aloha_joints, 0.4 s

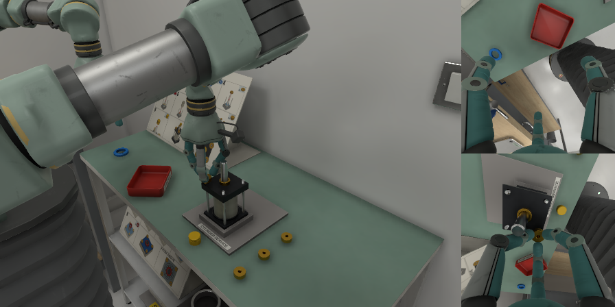R joints 108 18 -121 100 -96 74 73, 482 -68 146, -1 0 -100, -94 34 1, 17, tips 0 -16 147, 15 8 146, -14 8 146. L joints 105 55 -99 122 -115 106 -57, 411 254 223, 0 0 -100, 0 -100 0, 142, tips 0 82 147, 71 -41 147, -71 -41 147. Torso joints 385. Base. Camera 81 -571 566, 60 63 -50, 71 -70 -3
[1.838, 0.951, -1.737, 2.134, -2.005, 1.859, -0.994, 1.00, 0.000, 0.082, 0.147, 0.071, -0.041, 0.147, -0.071, -0.041, 0.147, 1.883, 0.310, -2.109, 1.750, -1.683, 1.296, 1.278, 0.12, 0.000, -0.016, 0.147, 0.015, 0.008, 0.146, -0.014, 0.008, 0.146, 0.385, 0.000, 0.000, 0.000]

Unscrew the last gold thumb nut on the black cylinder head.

[1.837, 0.950, -1.738, 2.130, -2.005, 1.858, -0.996, 1.00, 0.000, 0.082, 0.147, 0.071, -0.041, 0.147, -0.071, -0.041, 0.147, 1.881, 0.300, -2.132, 1.748, -1.677, 1.263, 0.649, 0.12, 0.000, -0.017, 0.146, 0.014, 0.008, 0.146, -0.014, 0.008, 0.147, 0.385, 0.000, 0.000, 0.000]
